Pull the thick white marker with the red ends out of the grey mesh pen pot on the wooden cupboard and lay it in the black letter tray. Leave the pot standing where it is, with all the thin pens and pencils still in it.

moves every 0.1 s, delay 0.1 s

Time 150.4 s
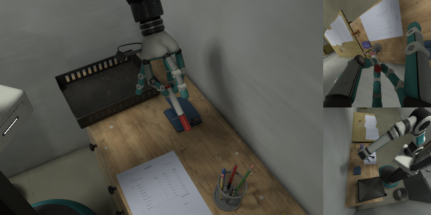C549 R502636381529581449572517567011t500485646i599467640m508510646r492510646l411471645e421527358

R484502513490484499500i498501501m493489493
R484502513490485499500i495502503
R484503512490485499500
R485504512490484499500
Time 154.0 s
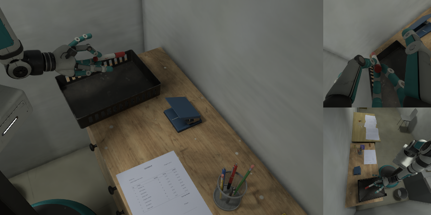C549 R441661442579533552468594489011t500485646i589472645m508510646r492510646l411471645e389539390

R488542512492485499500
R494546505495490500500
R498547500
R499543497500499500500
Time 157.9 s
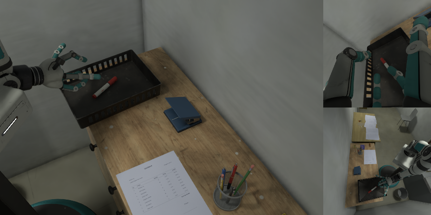C549 R428669438569537562472593475056t500464647i608465634m521529647r479529646l388464629e384544394

hold
hold
hold
Ri502499498
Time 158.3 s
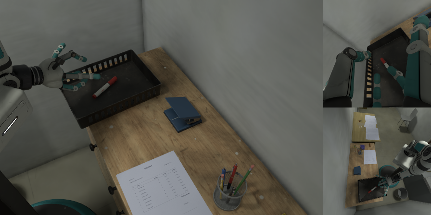C549 R428669438569537562472593475056t500464647i608465633m521529647r479529646l388464629e384544394

hold
hold
hold
hold
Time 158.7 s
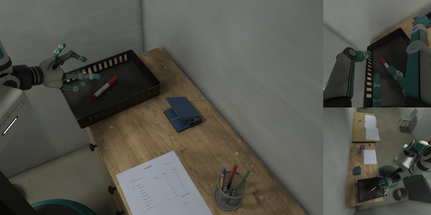C549 R428669438569537562472593475056t500464647i608465634m521529647r479529646l388464629e384544394

done
